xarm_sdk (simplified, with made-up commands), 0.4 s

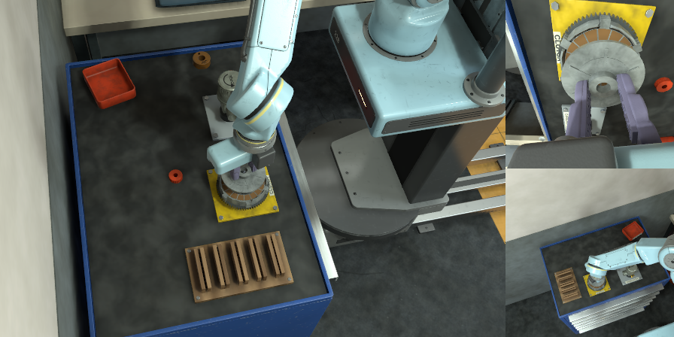R 477 303 82, 0 0 -100, 96 29 0, 25. Camera 653 800 935, -18 -49 -85, -97 23 7
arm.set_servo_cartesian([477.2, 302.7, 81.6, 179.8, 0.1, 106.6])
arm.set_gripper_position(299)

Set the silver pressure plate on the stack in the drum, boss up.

arm.set_servo_cartesian([476.2, 303.6, 62.6, 179.9, 0.2, 106.8])
arm.set_gripper_position(0)
